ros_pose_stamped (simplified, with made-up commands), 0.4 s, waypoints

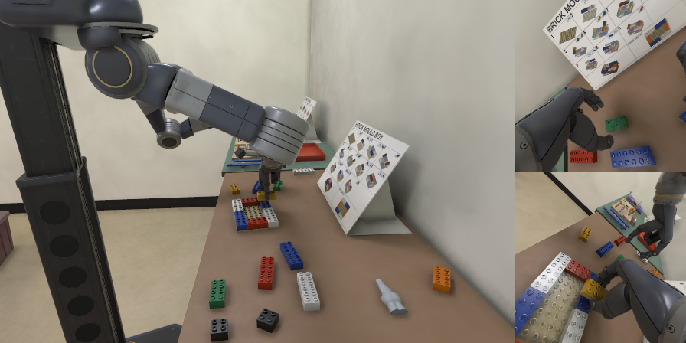R 455 56 66, 0 0 -100, 25 97 0, 25, tips 15 25 124, 23 65 126, 7 65 125, -10 43 56, -22 42 51. L 563 220 107, 0 0 -100, -95 32 0, 58, tips 15 -10 124, 23 -83 125, 6 -83 125, -10 -40 66, -21 -39 59. Base. Camera 97 -820 465, 33 89 -32, 93 -36 -3
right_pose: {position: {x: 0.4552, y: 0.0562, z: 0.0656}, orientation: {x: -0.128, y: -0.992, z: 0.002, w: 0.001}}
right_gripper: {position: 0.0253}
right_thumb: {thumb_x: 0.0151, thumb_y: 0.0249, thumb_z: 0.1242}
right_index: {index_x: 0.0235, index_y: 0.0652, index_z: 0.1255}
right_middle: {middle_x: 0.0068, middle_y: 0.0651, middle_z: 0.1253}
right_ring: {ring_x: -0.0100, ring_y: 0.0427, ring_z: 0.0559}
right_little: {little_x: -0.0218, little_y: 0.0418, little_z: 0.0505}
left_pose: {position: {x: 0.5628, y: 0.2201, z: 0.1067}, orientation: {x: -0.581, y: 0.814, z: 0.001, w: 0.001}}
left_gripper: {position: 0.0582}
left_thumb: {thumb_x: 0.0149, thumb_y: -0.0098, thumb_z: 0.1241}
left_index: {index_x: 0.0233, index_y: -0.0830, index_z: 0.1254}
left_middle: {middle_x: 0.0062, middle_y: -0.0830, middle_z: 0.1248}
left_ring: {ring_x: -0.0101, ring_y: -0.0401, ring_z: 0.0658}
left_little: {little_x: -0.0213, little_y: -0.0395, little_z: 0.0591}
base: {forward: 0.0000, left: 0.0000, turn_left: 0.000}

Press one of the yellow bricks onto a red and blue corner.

right_pose: {position: {x: 0.4443, y: 0.1043, z: 0.0559}, orientation: {x: -0.107, y: -0.994, z: 0.001, w: -0.002}}
right_gripper: {position: 0.0104}
right_thumb: {thumb_x: 0.0189, thumb_y: 0.0596, thumb_z: 0.1103}
right_index: {index_x: 0.0214, index_y: 0.0471, index_z: 0.1186}
right_middle: {middle_x: 0.0051, middle_y: 0.0487, middle_z: 0.1179}
right_ring: {ring_x: -0.0101, ring_y: 0.0429, ring_z: 0.0556}
right_little: {little_x: -0.0215, little_y: 0.0418, little_z: 0.0505}
left_pose: {position: {x: 0.5629, y: 0.2206, z: 0.1070}, orientation: {x: -0.581, y: 0.814, z: 0.001, w: 0.001}}
left_gripper: {position: 0.0579}
left_thumb: {thumb_x: 0.0150, thumb_y: -0.0099, thumb_z: 0.1241}
left_index: {index_x: 0.0232, index_y: -0.0828, index_z: 0.1253}
left_ring: {ring_x: -0.0101, ring_y: -0.0400, ring_z: 0.0658}
left_little: {little_x: -0.0216, little_y: -0.0397, little_z: 0.0583}
base: {forward: 0.0000, left: 0.0001, turn_left: 0.000}
